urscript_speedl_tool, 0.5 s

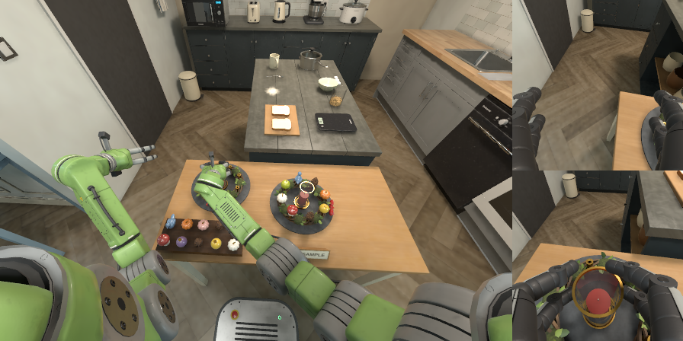R -173 632 538, -11 58 81, 99 0 13, 30, tips 18 -29 145, 18 17 144, -18 34 146, -18 -34 146. L -461 503 492, -11 58 81, 99 0 13, 126, tips 18 74 147, 18 -74 147, -18 -74 147, -18 74 147. Base. Head 3 50. Camera 1591, 0 77 63, 100 0 0

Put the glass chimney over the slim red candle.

speedl(in_tool([0.000, 0.000, -0.001, 0.00, 0.02, 0.00]), a=5) # right
rq_move(115) # right
set_thumb([0.000, -0.028, 0.003]) # right
set_index([0.000, 0.053, 0.006]) # right
set_middle([0.000, 0.047, 0.006]) # right
set_ring([0.000, -0.047, 0.006]) # right
speedl(in_tool([0.000, 0.000, 0.000, 0.00, 0.00, 0.00]), a=5) # left
rq_move(0) # left
set_thumb([0.000, 0.000, 0.000]) # left
set_index([0.000, 0.000, 0.000]) # left
set_middle([0.000, 0.000, 0.000]) # left
set_ring([0.000, 0.000, 0.000]) # left
set_base([0.000, 0.000, 0.000])
set_head([0.00, 0.00])
